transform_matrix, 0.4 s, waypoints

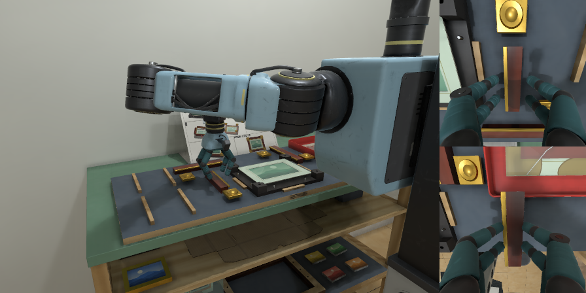R 387 -262 93, -2 0 -100, 0 -100 0, 26, tips 19 -21 130, 19 21 131, -19 21 131, -19 -21 130. L 454 218 63, 0 0 -100, 1 100 0, 43, tips 18 30 131, 19 -30 131, -19 -29 131, -19 30 131. Base. Camera -313 543 416, 87 -38 -31, -41 -91 -2
right matrix: 1.000 0.002 -0.023 0.387 0.002 -1.000 0.001 -0.262 -0.023 -0.001 -1.000 0.093; gripper: 0.026; thumb: 0.019 -0.021 0.130; index: 0.019 0.021 0.131; middle: -0.019 0.021 0.131; ring: -0.019 -0.021 0.130
left matrix: -1.000 0.010 -0.004 0.454 0.010 1.000 0.001 0.218 0.004 0.001 -1.000 0.063; gripper: 0.043; thumb: 0.018 0.030 0.131; index: 0.019 -0.030 0.131; middle: -0.019 -0.029 0.131; ring: -0.019 0.030 0.131
base: 0.000 0.000 0.000

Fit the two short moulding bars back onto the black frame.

right matrix: 1.000 0.002 -0.020 0.387 0.002 -1.000 -0.001 -0.262 -0.020 0.001 -1.000 0.094; gripper: 0.012; thumb: 0.019 -0.009 0.126; index: 0.019 0.001 0.123; middle: -0.019 0.001 0.122; ring: -0.019 -0.001 0.122
left matrix: -1.000 0.010 -0.016 0.453 0.010 1.000 0.003 0.218 0.016 0.003 -1.000 0.041; index: 0.019 -0.029 0.131
